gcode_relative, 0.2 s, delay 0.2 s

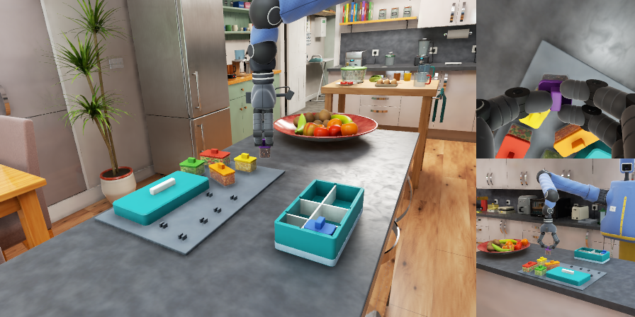R 812 -80 106, 1 0 -100, -63 78 0, 6, tips 0 -15 157, 15 14 159, -15 13 159. Base. Camera 212 581 387, 69 -64 -34, -69 -72 -6

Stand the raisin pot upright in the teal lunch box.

G91 G1 X-0.6 Y0.9 Z2.5 A0.0 B0.0 C0.3 S0.0
